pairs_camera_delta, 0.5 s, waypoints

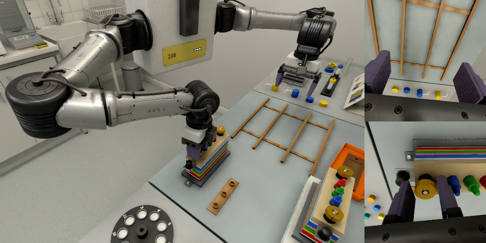R 44 82 610, 0 79 61, 49 -53 69, 35. L 382 -120 706, 0 79 62, -77 -40 50, 94. Base. Camera 1418, 0 -79 -62

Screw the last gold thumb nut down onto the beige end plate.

R: position x=+0 y=-1 z=+0 rotation rx=+0.2 ry=-55.1 rz=-42.3 | L: position x=+0 y=+0 z=+0 | base forward=+0 left=+0 turn_left=+0.0
